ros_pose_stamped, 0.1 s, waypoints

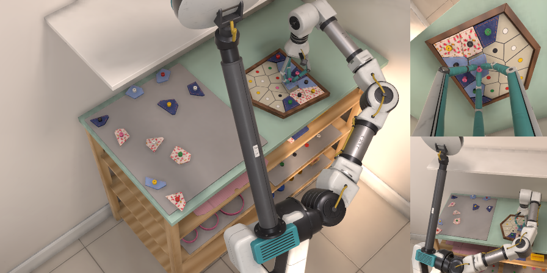R 701 -428 53, 0 0 -100, 73 68 -1, 10, tips 0 -10 200, 11 6 200, -10 6 200. Base. Camera -278 423 1445, 52 -26 -81, -45 -89 0
pose: {position: {x: 0.7012, y: -0.4283, z: 0.0532}, orientation: {x: -0.397, y: -0.918, z: 0.003, w: 0.001}}
gripper: {position: 0.0102}
thumb: {thumb_x: 0.0000, thumb_y: -0.0099, thumb_z: 0.1996}
index: {index_x: 0.0111, index_y: 0.0057, index_z: 0.1999}
middle: {middle_x: -0.0102, middle_y: 0.0064, middle_z: 0.1999}
base: {forward: 0.0000, left: 0.0000, turn_left: 0.000}

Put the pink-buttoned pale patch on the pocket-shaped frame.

pose: {position: {x: 0.7024, y: -0.4302, z: 0.0529}, orientation: {x: -0.399, y: -0.917, z: 0.003, w: -0.001}}
gripper: {position: 0.0000}
thumb: {thumb_x: 0.0000, thumb_y: -0.0034, thumb_z: 0.1974}
index: {index_x: -0.0004, index_y: 0.0011, index_z: 0.1959}
middle: {middle_x: 0.0005, middle_y: 0.0018, middle_z: 0.1958}
base: {forward: 0.0001, left: -0.0003, turn_left: 0.000}
